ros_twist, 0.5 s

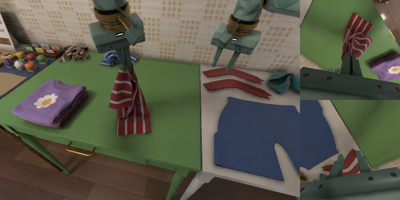R 660 -134 1003, 17 0 -99, 34 94 6, 34. L 526 156 1045, 21 0 -98, -53 84 -12, 3. Base. Head 12 45. Camera 199 17 1254, 69 15 -71, 21 -98 0

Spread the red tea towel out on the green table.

right_twist: {linear: {x: 0.000, y: 0.000, z: 0.000}, angular: {x: 0.00, y: 0.00, z: 0.00}}
right_gripper: {position: 0.034}
left_twist: {linear: {x: 0.104, y: -0.002, z: -0.115}, angular: {x: 0.02, y: -0.12, z: -0.07}}
left_gripper: {position: 0.002}
cmd_vel: {linear: {x: 0.000, y: 0.000}, angular: {z: 0.000}}
head: {pan: 0.00, tilt: 0.00}
